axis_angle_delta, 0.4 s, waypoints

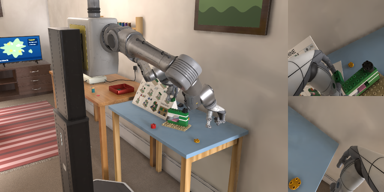R 491 -461 111, 0 0 -100, 100 0 0, 28, tips 15 20 122, 17 81 123, 7 47 80, -11 43 71. L 499 -106 158, -1 0 -100, -96 -28 1, 14, tips 16 -29 122, 18 -70 123, 7 -48 67, -11 -47 60. Base. Camera -512 -1299 687, 53 79 -31, 83 -56 -1

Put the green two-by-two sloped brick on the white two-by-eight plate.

right position: 0.0 0.0 0.0; gripper: 2.8; thumb: 0.0 0.0 0.0; index: 0.0 0.0 0.0; middle: 0.0 0.1 -0.1; ring: 0.0 0.0 -0.1
left position: 0.2 -0.4 -3.7; rotation: -0.02 -0.05 1.00 7.2; gripper: 0.0; thumb: 0.1 -2.3 -0.8; index: 0.4 2.2 -1.0; middle: 0.0 0.0 0.0; ring: 0.0 0.1 0.0
base: 0.0 0.0 0.0
